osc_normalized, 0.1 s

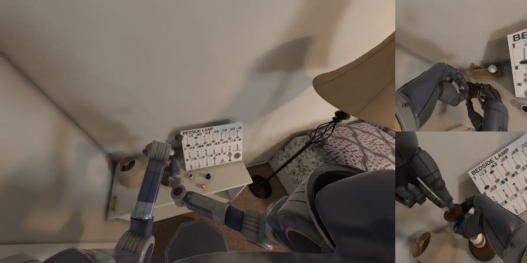R 477 96 223, 58 69 -42, 76 -65 0, 32, tips 15 23 124, 24 69 125, 6 71 125, -10 43 56, -22 42 51. L 483 99 291, 1 0 -100, -88 -48 -1, 19, tips 15 -27 124, 23 -61 125, 7 -62 125, -10 -41 57, -22 -41 51. Base. Camera 108 -18 901, 62 -15 -77, -23 -97 0

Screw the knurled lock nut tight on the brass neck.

[0.000, 0.000, 0.000, 0.000, 0.000, 0.000, 0.64, 0.000, 0.000, 0.000, 0.000, 0.000, 0.000, 0.000, 0.000, 0.000, 0.000, 0.000, 0.000, 0.000, 0.000, 0.000, -0.001, -0.002, -0.003, 0.001, 0.001, -0.282, 0.91, 0.000, 0.000, 0.000, 0.000, 0.000, 0.000, 0.000, 0.000, 0.000, 0.000, 0.000, 0.000, 0.000, 0.000, 0.000, 0.000, 0.000, 0.000]
